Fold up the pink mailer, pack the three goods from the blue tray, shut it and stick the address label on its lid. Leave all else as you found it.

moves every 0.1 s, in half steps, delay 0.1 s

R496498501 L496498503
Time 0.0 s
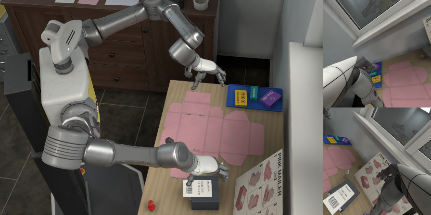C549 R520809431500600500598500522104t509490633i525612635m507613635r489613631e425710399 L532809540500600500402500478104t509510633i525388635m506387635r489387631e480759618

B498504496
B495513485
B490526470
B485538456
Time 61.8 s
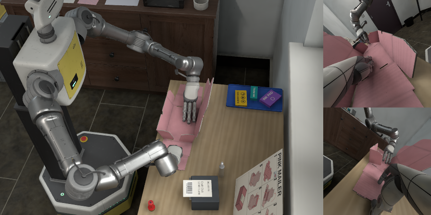C549 R491880495503599516527484595031t514516623i517580624m506547580r489544572e413801426 L513890576500599485515514598035t532391595i529346606m505334609r481343605e451845661

R502458510517500494500t501507500 Li500499496
R503456516518500496500t501509500 Li500498495
R507456521520500496500t502510499 Li500499495
R508460529520500496500t502512498 Li500499499
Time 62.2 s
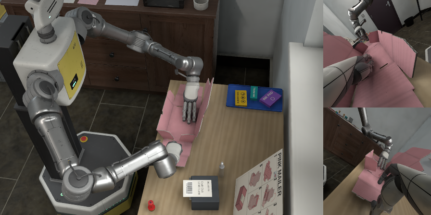C549 R491871497507596527527472592032t514515624i517580624m506547580r489544572e410801425 L513890577500599486515514598036t532391595i529344601m505334609r481343605e451845661

R508468535521500495500t502513498
R509482543519498494500t503514498 Li500500502
R509496549520500496500t503515498 Li500502503
R509510551518500496500t502514500 Lt500501502
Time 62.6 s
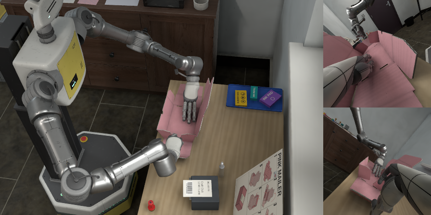C549 R493864503511592538526460588024t516524619i517580624m506547580r489544572e410804425 L513889577501599485514514598036t532392596i529344603m504334610r481343605e451845661

R506516548516500499500t501508502e510538518
R507502539510500498500t500500503e511518512
R506478529t500499502e511498506
R505470523t499497501e511488502
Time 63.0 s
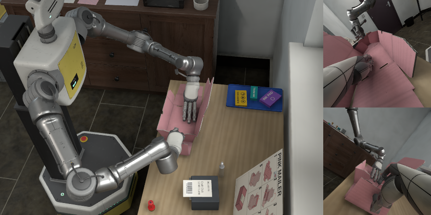C549 R495865511511589544525455585018t516529622i517580624m506547580r489544572e411808428 L513890577500599485515515598035t532391595i529345604m505334609r481343605e451845661

R505466523t499496501e513482501 Lt499503503
R506460529t499496500e519476502
R509458539498500500500 Lt499504505
R515458558494500501500t500499499 Lm499529523
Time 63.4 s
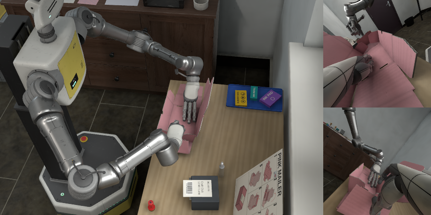C549 R496858516511589544525454585025t515523623i517580624m506547580r489544572e414804428 L513890577500599485515515598036t532392595i529345604m505334609r481343605e451845661

R519466576494500501500t500499499
R521482586494500501500
R518498584496500501500e562482540
R516514574496500501500
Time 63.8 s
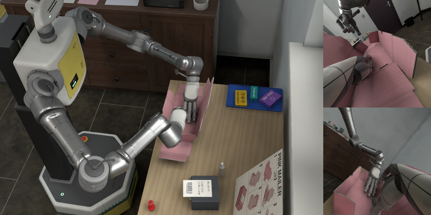C549 R500853533510591540526459587026t515521622i517580624m506547580r489544572e427797435 L513890577500599485515515598035t532392596i529345604m505334610r481343605e451845661

R509512543496500501500
R495484485496500501500
R486460446490500502500
R489460451480500504500 Lt499504505
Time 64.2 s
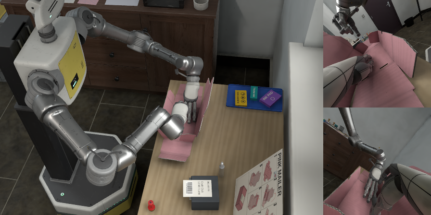C549 R500851533509593536526463589026t515521622i517580624m506547580r489544572e429793434 L513890577500599485515515598035t532392596i529345604m505334610r481343605e451845661

R497476486471500508500 L495516505
R508494525465500510500e556434539 L496500501m500528522
R510504547463498510500e570438558 L495478505518498500500
R510508555463498510500e576454574 L496460519516496500500
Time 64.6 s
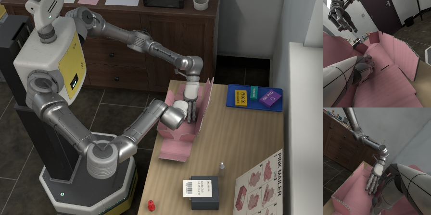C549 R500849534502599515527485595026t515521622i517580624m506547580r489544572e438780440 L512887576500599488514512598035t531395600i529345604m504341617r481343605e451844661

R506506548467500509500e562466566 L495452542514494499500t500500501m501522516
R502502528 L494452565510492500500m501510507
R500498508494500499500 L495452581506488501500m501499500
L497452587504488499500m500480486
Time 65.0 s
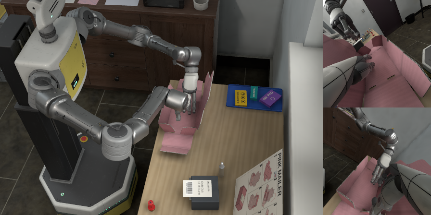C549 R502850540498600500527501596026t515521622i517580624m506547580r489544572e446775449 L512877589501600492508507599026t531395601i529345604m505359631r481343605e449839671

L497462572502490500500m500479483
L497480542m500481483
L499494513
hold
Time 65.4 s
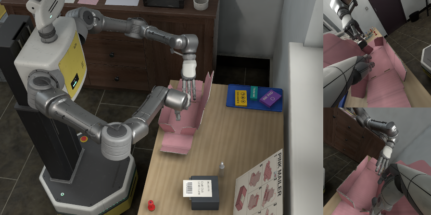C549 R502850540498600499527501596026t515521622i517580624m506547580r489544572e446775449 L512872599501600493504507600038t531395601i529345604m505335612r481343605e446836679

hold
Lm500500499
hold
R494498499 L496498501
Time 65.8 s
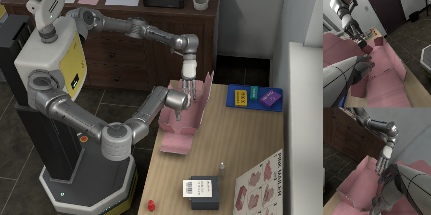C549 R502850540498600500527501596026t515521622i517580624m506547580r489544572e446775449 L512872599501600493504507600038t531395601i529345604m505335611r481343605e446836679

hold
hold
hold
L497482533500494500500
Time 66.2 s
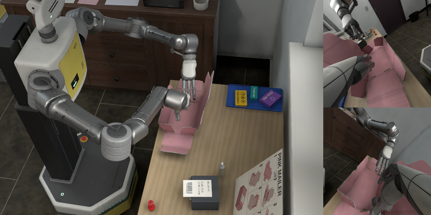C549 R501850540498600500527501596026t515521622i517580624m506547580r489544572e445775449 L511872599501600493504507600038t531395601i529345604m505335610r481343605e446836679

L497466562500490500500
L497472552
L496488519
hold
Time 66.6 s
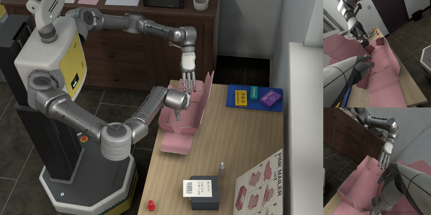C549 R501850540498600499527501596026t515521622i517580624m506547580r489544572e445775449 L511868608501600493499507600038t531395601i529345604m505335610r481343605e443833685

hold
hold
L498498500
R490498474508500498500 L499512484500504500500
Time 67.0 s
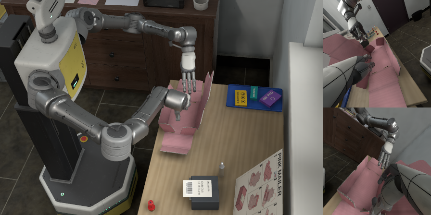C549 R501850540498600500527501596026t515521622i517580624m506547580r489544572e445775449 L511868608501600493499507600038t531395601i529345604m505335610r481343605e443833685

R482502428519500494500 L498536455500510500500
R474508393529498492500 L495554431502516500500
R472512381533498491500 L495556423502516500500
R473524387533498493500 L491550424500512500500
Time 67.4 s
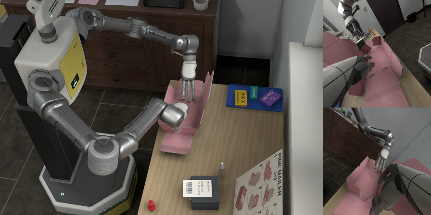C549 R497851523504598517526483595026t515521622i517580624m506547580r489544572e429781433 L511878596500600494509506599038t531395601i529345604m505335610r481343605e447837676

R473544397531498493500e411578450 L486540427
R476562411531500493500e424590470 L484536438
R480572429529500494500e438596487 L489536459
R487576452525500494500e460594505 L495538479
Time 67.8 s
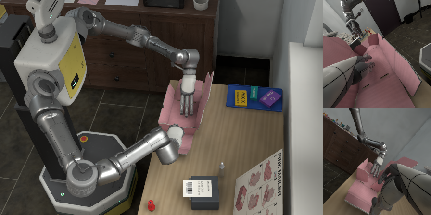C549 R493862504509592538524461589026t515521622i517580624m506547580r489544572e412798425 L509886583500600494511506599039t531395601i529345604m505335610r481343605e449842667

R494576483521500493500e477588517 L497540495500500498500
R499556506513500495500 L496534501m499501502
R501528522508500498500 L497528503t499502503i500501502m499501502
R506502529 Lt499504506i500501502m499503504r500502502
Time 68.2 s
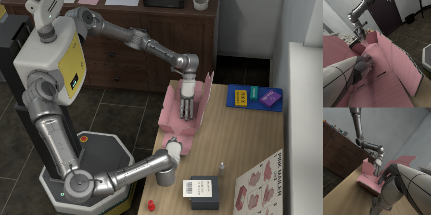C549 R492873504512587549523450584026t515521622i517580624m506547580r489544572e409812428 L509890582500599489511511599036t532389593i529343602m505330604r481341603e447845666

R507494531502500500500 Lt498506508m499505506r500503503
R504494526 Lt498507510i499503504m499506507r500504504
Lt498508510m499508510r500503504
Lt498509511i500503504m499509511
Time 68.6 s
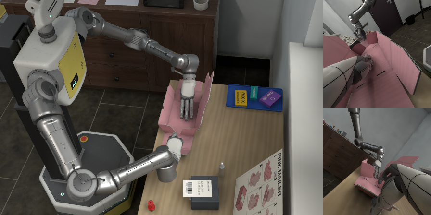C549 R493873509512586550523449583026t515521622i517580624m506547580r489544572e411813429 L509890582500599488511512599036t532389593i529343602m505330604r481342603e447845666

Lt497510512r500503504
Lt497512514m498508510r500504505
Lt497512514m498509511
Lt497512514i500502502m499510512
R502500502 Lt497512515i500502502m499511512
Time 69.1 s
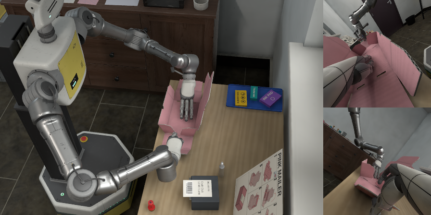C549 R493873509512586549523449583026t515521622i517580624m506547580r489544572e411813429 L509890582500599487511513599038t532392595i529344604m505331607r481343605e447845666

Lt496513516
Lt496514517i500503503
L497520507t496513516i500503503m499511511
Lm499510510
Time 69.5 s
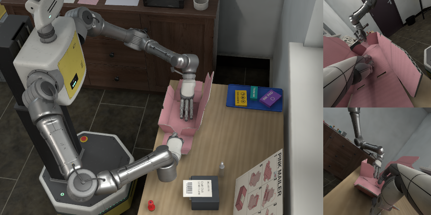C549 R494873509512586549523449583026t515521622i517580624m506547580r489544572e411813430 L509889581500599487511513598037t531392596i529345605m505333608r481344606e447845666

Rt500501500i500498500 Lm499511511
Rt501505500i501495500 Lt496516517r501501501
hold
Ri501495500 Lm499511512
Rt500499500i500495500 Li501502501r501501501
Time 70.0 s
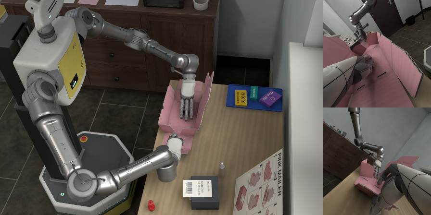C549 R494873509512586550523449583020t515525622i518576624m506547580r489544572e411813430 L509889581500599487511513599037t531393596i529346605m504333608r481344606e447845666

Ri500495500 Lt496516517i501501501m500512512r501501500
Ri501495500 Li501502502
Ri501495500 Lt496516518i500501501m500512512
Ri500495500 Lt496514516m500513513r501502502
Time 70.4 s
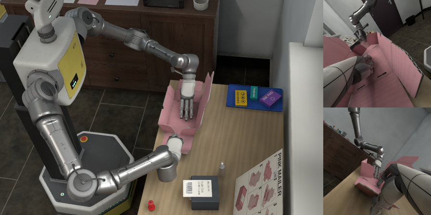C549 R494873509512586550523449583019t515523622i518570624m506547580r489544572e411813430 L509889581500599487511513599038t531394596i529346605m504333609r481345606e447845666

Ri500495500 Lt496514517
Ri500495500 Lt496513515r500499500
Ri501495500 Lt497512514r500499500
Ri501495500 Lt497511513m500513514
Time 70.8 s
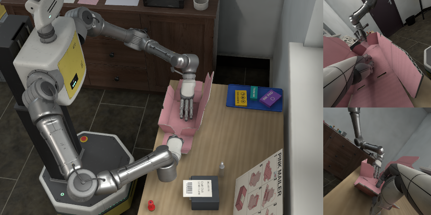C549 R494873509512586550523449583016t515523622i518565624m507546580r489544572e411813430 L509889581500599487511513599037t531393596i529346605m504333609r481344606e447845666

Ri501494500 Li500500502m500514514
Ri500494500 Lr499500500
Ri500494499 Lt497511513
Rt500504500i500497498r500500499 Lt497510513
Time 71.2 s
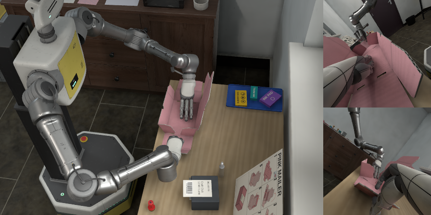C549 R494873509512586550523449583013t515523622i519558624m507546580r489544572e411813430 L509889581500599487511513599037t531393596i529345605m505333609r481344606e447845666

Rt501513498i502490494m500501498r500500497 Lt497510512i500502502m500515515
Rt500503500i500499500m500501501r500499500 Lt498509511i500501501
Rt500504499i501497499m500501500r499500500 Lt498507509m500515515
Rt500510497i502492495m500500498r500500498 Lt498507510i501500500m500516515
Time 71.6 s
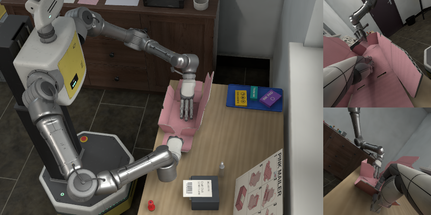C549 R494873509512586549523449583002t516531621i521551621m507547579r489543570e411813430 L509889581500599487511513598037t531393596i529346606m505333609r481344606e447845666

Rt502524492i504481486
Rt502522493i504482488m500500497r500500497 Lt498506508i500500499
Rt501521493i504481487m500500497r500500497 Lt498509510i500500499
Rt501521492m500500497r500500497 Li500500499m500517516
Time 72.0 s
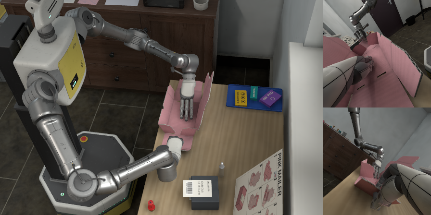C549 R494873509512586550522449583000t517535621i521549620m507547576r489544568e411813430 L509889581500599487511513598036t532391596i529346606m505333609r481344605e447845666

Rt502521492i505481485m500500497r500500497 Lt498508510i500500498
Rt502521492m500500497r500501497 Lt498507509i500500498
Rt502521492m500500497r500501497 Lt498506508i501499497m500518516
Rt502521491m500500497r500501497 Li501498496m500518517
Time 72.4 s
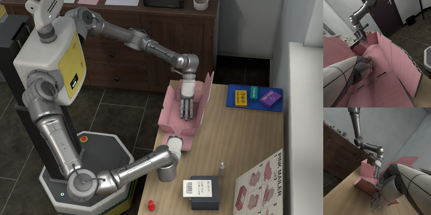C549 R494873509512586550522449583000t517535621i521549621m507548573r489544564e411813430 L509889581500599487511513598036t532392596i529346606m505333609r481344605e447845666

R499500496t502521491m500500497r500501498 L497520505i501497495
R499498484t502521491m500500497 L494520493i501497495
R496498470t502521491m500501498r500502499 L491520479i501496493m500519518
R494498462t502521491e488492490 L489522470i501496492
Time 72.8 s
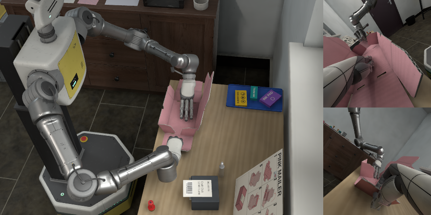C549 R494873508512586550522449583000t517535621i521549621m507548569r489545561e410813429 L508889580500599487511513598036t532392596i529345604m504333609r481344605e447846665

R491500459t502521491m500501499e490490490 L488522466t498506508i500495492
R491500459t502521491 L488522466i500498498m500520518
R492500463t502521491 L489522470t498506508i499500500
R497500476t502521491 L492522481t498506507i500501501
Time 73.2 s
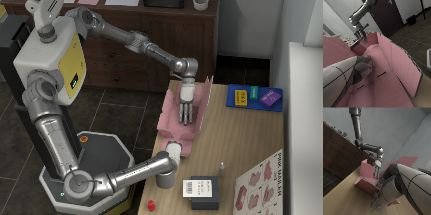C549 R492873500512586550522449583000t517535621i521549621m507549568r489547560e407812427 L507889573500599486511514598038t532391596i529342601m505333609r481344605e448847661

R499500488t502521492 Li500502502m500520518
Rt502521492 Li500503503
Rt502521491 Li500502502m501520518
R500496498496500501500t502521491i505481484
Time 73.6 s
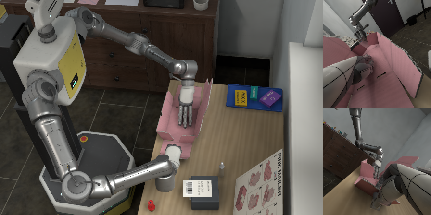C549 R492873499512586550522449583000t517535622i521549621m507549568r489547560e407812427 L507889571501599486511514598037t531392596i529345604m505334609r481344605e448847660

R504478507486500503500t502521491 Lt499505507m501521519
R508458517475500508500t502521491
R508446527471500508500t502521491 Lt499504506
R509446533473500506500t501521492e545414498 Lt499503505
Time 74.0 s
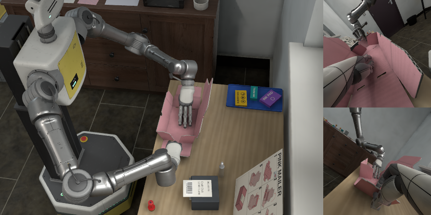C549 R492869500509590543523456587000t517535621i521549621m507549568r489547560e409806426 L507889571501599486511514598036t531392596i529345604m505334609r481344605e448847660

R511450539473500506500t501521492e551416507 Lt499502504
R511454543471500506500t501521492 Lt499502503
R511460551471498508500t501521492 Lt499503504
R512466553471498508500t501521492 Lt499505506m501522520
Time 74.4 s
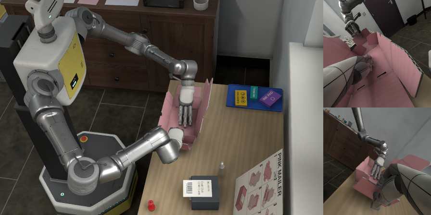C549 R494859508504598521525478594000t517535621i521549621m507549568r489547560e422786428 L507890571501599486511514598035t532391595i529345604m505334609r481344605e448847660

R512472557471500506500t501521492 Lt499504505
R513480559469500507500t501521492
R513486561471498506500t501521492e573458560
R512492557473498506500t501521492e567468561
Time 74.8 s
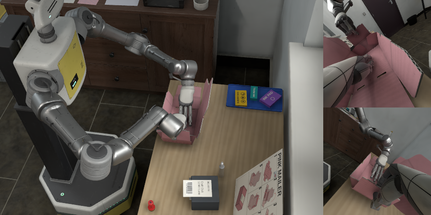C549 R496855517499600503526498597000t517535621i521549621m507549568r489547560e432778435 L507889571501599486511514598036t532392595i529345604m504334609r481344605e448848660

R508496537482500504500t501521492 Lm501523520
Rt501521492
R500498500t501521491i505480483
Rt501521491
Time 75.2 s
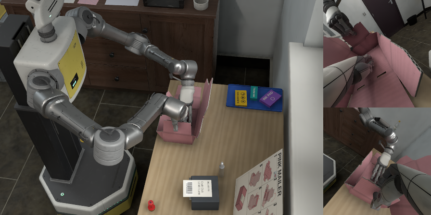C549 R498854524496599489526512596000t517535622i521549621m507549568r489547560e440773443 L507890571501599486511514598036t532392595i529345604m505334609r481344605e448847660

Rt501521491 Lt499503504m501523520
Rt501516494i504485488
Rt500506498i501494496 Lm501524520
Rt500499500i500501500
hold
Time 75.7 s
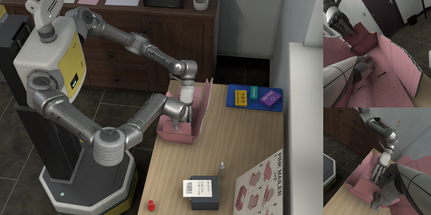C549 R498854524496599489525511596000t517534622i521549622m507549568r489547560e440773443 L507889571501599486511514598036t532392596i529345604m504334609r481344605e448847660

Rt500499500i500501500 Lt499502503
Rt500499500
Rt499497500i499502501
Rt499493500i498509501m500499504r500499503
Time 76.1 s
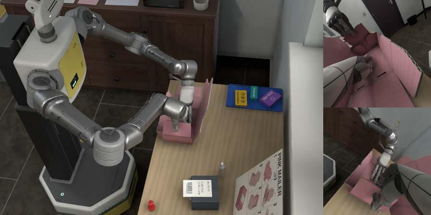C549 R498853524496599490525511596002t517532622i521551622m507549568r489547560e440773443 L507889571501599486511514598036t532392595i529345604m504334609r481344605e448847660

Rt498488500i497517501m500498507r500499506
Rt497485500i497521501m500499505r500499506 Lt500502502m502525521
Rt497483503i498518500m500498505r500499506
Rt496482505i498513500m500500506r500498505 Lt500501502
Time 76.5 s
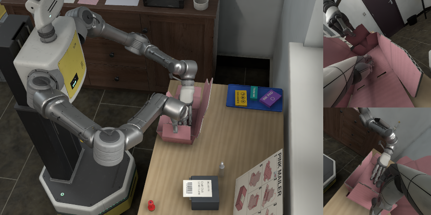C549 R498854524496599490525511596029t514515623i518573623m507547574r489545567e440773443 L507890571501599486511514598036t532392595i529345604m505334609r481344605e448847660

Rm500500506r500498504
Rt499493501 Lt500500501
Rt500496499
Rt500499500i500501500 Lt499502503
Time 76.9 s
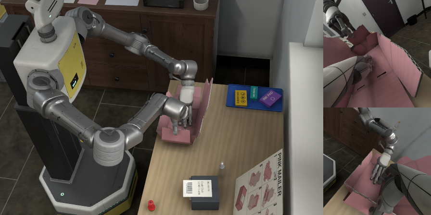C549 R498854524496599490525511596045t511502627i517580623m507547580r489543571e440773443 L507890571501599486511514598035t532391595i529345604m505334609r481344605e448847660

R498498500t501506502 Lt499503504
R500486500t501509502 Lt499504504
R500470500t501510501 L495518505t499504505m501526522
R501460504502500500500t502510500 L494498501t499505506
